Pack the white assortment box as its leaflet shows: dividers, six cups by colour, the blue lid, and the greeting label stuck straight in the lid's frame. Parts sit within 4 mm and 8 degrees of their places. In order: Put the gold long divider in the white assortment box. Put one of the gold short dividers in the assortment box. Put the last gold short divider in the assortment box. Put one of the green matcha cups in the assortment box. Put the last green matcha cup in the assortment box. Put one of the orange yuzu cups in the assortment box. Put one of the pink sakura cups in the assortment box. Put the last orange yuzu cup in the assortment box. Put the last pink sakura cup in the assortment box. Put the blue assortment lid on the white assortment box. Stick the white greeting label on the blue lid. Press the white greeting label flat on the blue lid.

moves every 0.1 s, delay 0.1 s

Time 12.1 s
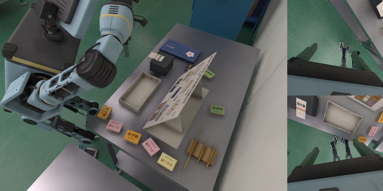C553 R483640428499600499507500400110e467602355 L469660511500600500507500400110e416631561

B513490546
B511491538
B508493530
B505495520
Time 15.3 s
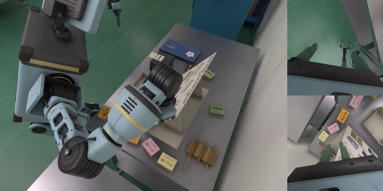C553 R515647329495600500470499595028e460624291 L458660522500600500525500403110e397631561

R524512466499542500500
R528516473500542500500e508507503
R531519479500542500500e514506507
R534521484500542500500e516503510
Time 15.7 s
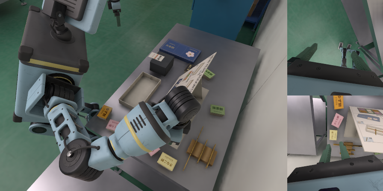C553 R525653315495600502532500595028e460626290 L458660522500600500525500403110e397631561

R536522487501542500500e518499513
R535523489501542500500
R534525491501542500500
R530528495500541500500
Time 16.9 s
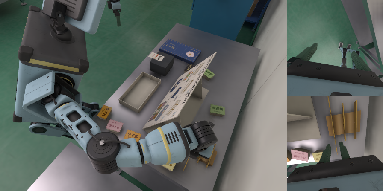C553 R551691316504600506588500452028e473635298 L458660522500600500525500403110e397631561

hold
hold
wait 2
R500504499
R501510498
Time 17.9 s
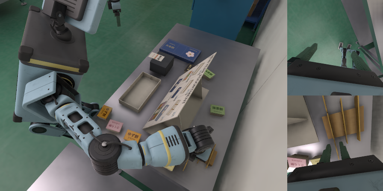C553 R551699316504600507586500448028e473638298 L458660522500600500525500403110e397631561

hold
hold
hold
R500500500500500500472
hold
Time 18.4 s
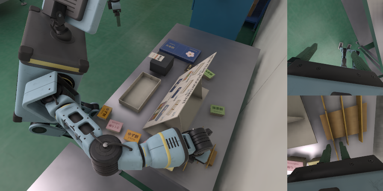C553 R551702315504600507586500448028e473639298 L458660522500600500525500403110e397631561

hold
hold
hold
hold
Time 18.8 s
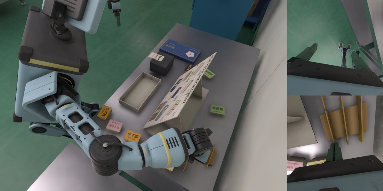C553 R551702315504600507586500448001e473639298 L458660522500600500525500403110e397631561

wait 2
R500495500
R500488500
R500476499
R499466495500499500500
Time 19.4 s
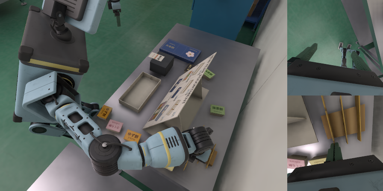C553 R551698315504600507586500448001e473638298 L458660522500600500525500403110e397631561

R495466481500495500500
R491474465500492500500
R488483452500489500500
R486488445500486500500
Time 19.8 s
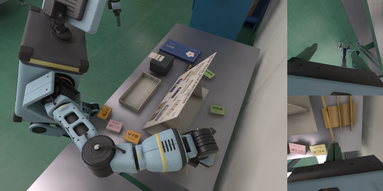C553 R548686305504600508590500456001e470635296 L458660522500600500525500403110e397631561

R484490445500485500500
R483491450499484500500
R479491463499482500500e487499490
R475491478499479500500e481499487
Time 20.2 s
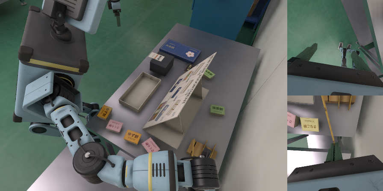C553 R541681283502600509597500478001e465636291 L458660522500600500525500403110e397631561

R470490496499476500500
R465491512500473501500
R462491527500470500500
R459491538500468500500
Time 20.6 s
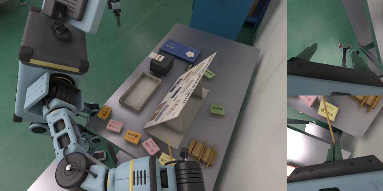C553 R527677283499600509599500515001e455638285 L458660522500600500525500403110e397631561

R457491543500468501500
R457491544500468501500
R457492544501468501500
R458492544501468501500
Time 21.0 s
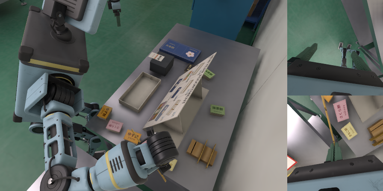C553 R510674301495600507581500559001e443645279 L458660522500600500525500403110e397631561

R463492546500469502500
R469493548500472502500
R476494552501475501500
R483495555501477501500
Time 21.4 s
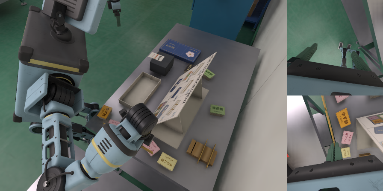C553 R495670321492600504548500588001e441646278 L458660522500600500525500403110e397631561

R490496559501480501500
R496497561501483501500
R498497562501484501500
R499497563501484501500
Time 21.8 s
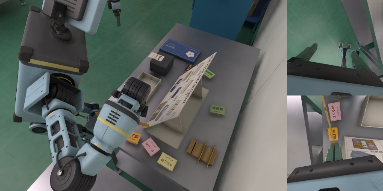C553 R491669345490599502521500598001e452638283 L458660522500600500525500403110e398631561

R499497563501484501500
R499498563500484501500
R499498563501483501500
R500499562501483501500e537479549
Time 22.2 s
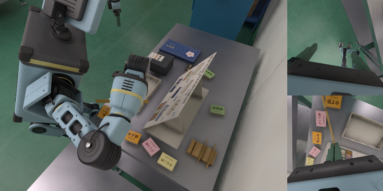C553 R491667371489599499497501600001e470628298 L458660522500600500525500403110e398631561

R502502560501481501500
R504507557501479500500
R508515555501475500500
R511521552500472501500
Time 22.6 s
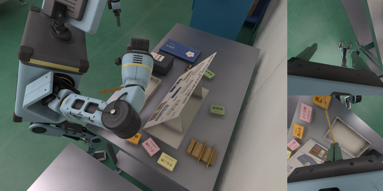C553 R493669395489599496468500595001e485621319 L458660522500600500525500403110e397631561

R515528549500468501500
R517533546500466500500e518515550
R517535541500467500500
R515534535501472500500
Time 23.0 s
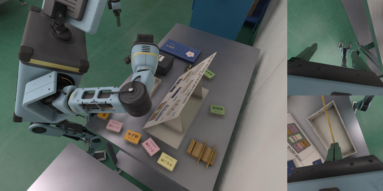C553 R499681415491599490428500569001e495626342 L459660522500600500525500403110e398631561

R509527521501483500500
R503519508
R501510502
R500504501
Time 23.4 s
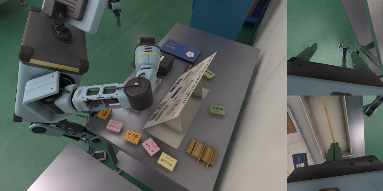C553 R503691422493599489415500553001e498632352 L458660522500600500525500403110e398631561

hold
hold
hold
R503504499
R505508498
